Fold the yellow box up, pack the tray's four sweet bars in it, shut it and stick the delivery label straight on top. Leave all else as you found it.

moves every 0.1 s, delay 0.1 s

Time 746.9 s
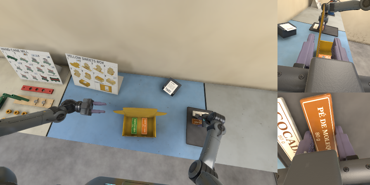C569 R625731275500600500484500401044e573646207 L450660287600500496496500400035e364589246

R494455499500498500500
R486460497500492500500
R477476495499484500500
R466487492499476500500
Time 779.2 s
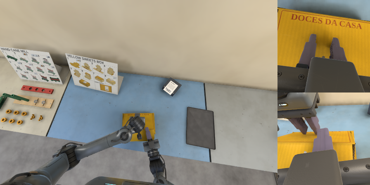C569 R514687260477517596597500524000e589637169 L499699276500597526600500498030e417644223

L495504502500496500500
R497499492 L494504503500496500500
R493496478500499500500 L497502502500498500500
R487496469500498500500 L499501500
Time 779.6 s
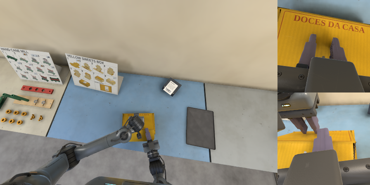C569 R513687258476517596597500524000e589636168 L497700277499597526600500502030e417644223

R481501468500498500500
R477506473500498500500
R477511478500498500500
R485516488500498500500
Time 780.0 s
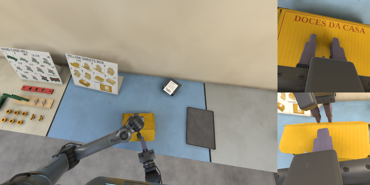C569 R506687246474518595596500527000e585635163 L497700277499597526600500502030e417644223

R494521499
R499521508 L500501499
R500518512 L500501499
R500515514
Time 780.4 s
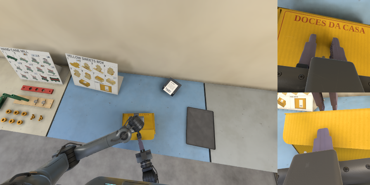C569 R502696245472517594596500528000e579637163 L497700277499597526600500502030e417644223

R500513516
R500510516e494506513 L500502499
R500509515e495506513
R500507513 L500502498
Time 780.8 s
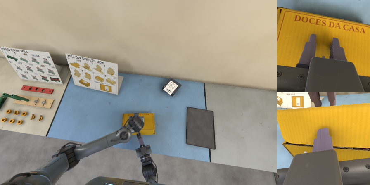C569 R501702252472517594596500528000e576640168 L497700277499597526600500502030e417644223

R500506509 L500503498
R500505505 L500503498
R500506503 L500504498
R500506502 L500505498
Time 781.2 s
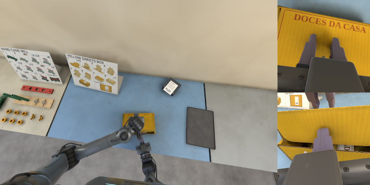C569 R501704254472517594596500529000e574641170 L497701277499597526600500502030e417644223

R500505501 L500505497
R500503499 L500506497
R500502498 L500506497
R502499493 L500508496
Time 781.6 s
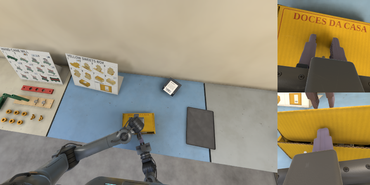C569 R501707253472518594596500529000e572642170 L497702276499596526600500503030e417644223

R505495485 L500510496
R508493479 L500512495
R508494477 L500512497
R508495477 L500511497e499500497
